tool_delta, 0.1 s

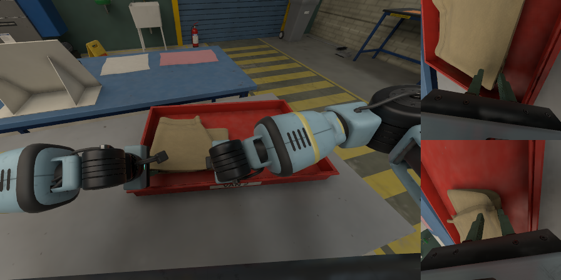R 28 428 284, -5 84 54, 9 54 -83, 32. L -187 427 268, 8 83 55, 7 55 -83, 32. Base. Head -3 48. Camera 485, 0 74 67, 100 0 0

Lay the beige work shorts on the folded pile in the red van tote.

R500502483500500500500 L502502482500500500500 B500500500
